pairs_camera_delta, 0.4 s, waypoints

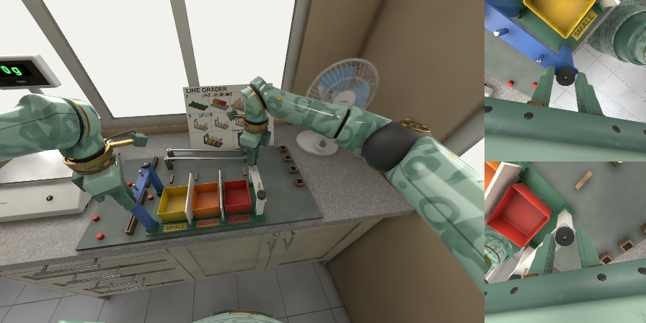R 36 -9 542, 0 71 70, 42 -63 65, 31. L -278 91 395, 0 72 69, 55 58 -60, 31. Base. Camera 533, 0 -72 -70

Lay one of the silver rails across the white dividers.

R: position x=+34 y=-56 z=-24 rotation rx=+0.0 ry=+0.0 rz=-0.1 | L: position x=+1 y=-26 z=-25 | base forward=+0 left=+0 turn_left=+0.0
